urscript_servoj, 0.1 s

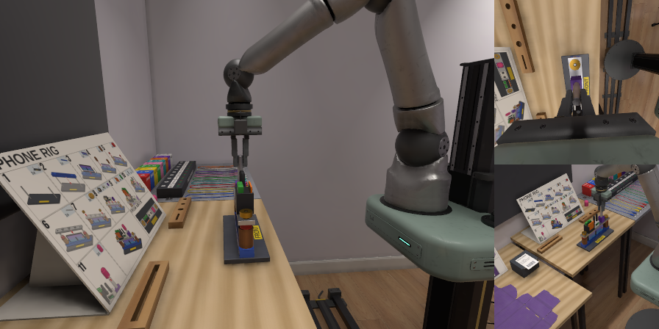R joints -25 21 -40 108 16 57 68, 501 -62 990, 0 0 -100, -100 -1 0, 15. Torso joints 485. Base. Camera 548 654 1129, -9 -98 -20, -100 9 -1
servoj([-0.4367, 0.3714, -0.6983, 1.8764, 0.2844, 0.9983, 1.1794])
rq_move(221)
set_torso([0.485])
set_base([0.000, 0.000, 0.0000])

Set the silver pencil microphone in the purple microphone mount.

servoj([-0.4346, 0.3746, -0.6962, 1.8803, 0.2880, 0.9917, 1.1766])
rq_move(255)
